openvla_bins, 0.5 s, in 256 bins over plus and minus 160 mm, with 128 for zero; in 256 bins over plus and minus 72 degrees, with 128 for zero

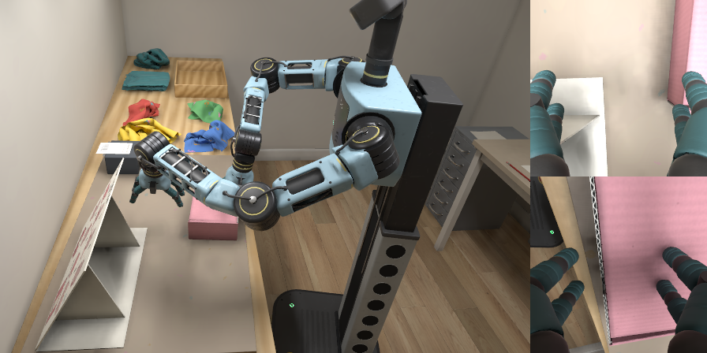R -100 81 1254, -23 80 55, -97 -18 -15, 77, tips 19 -45 131, 19 49 131, -19 48 131, -19 -45 131. L -309 56 1148, -17 56 81, 99 9 14, 112, tips 19 67 131, 19 -66 131, -19 -66 131, -19 66 131. Base. Camera 1669, 8 -82 -57

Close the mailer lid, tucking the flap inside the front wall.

129 124 125 128 128 128 162 128 128 128 128 125 128 128 124 129 128 128 128 134 127 126 128 128 128 255 128 128 128 128 128 128 128 128 128 128 128 128 128 128 128
